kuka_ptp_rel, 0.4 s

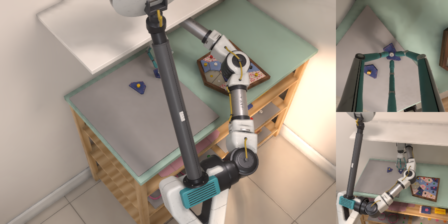R joints 143 30 -91 59 -79 107 -2, 784 -166 50, -1 0 -100, -84 -54 1, 23, tips 0 -18 199, 15 9 199, -16 9 199. Torso joints 15. Base. Camera -341 362 1445, 52 -26 -81, -45 -89 0

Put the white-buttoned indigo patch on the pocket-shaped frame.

GRIP(22.9)
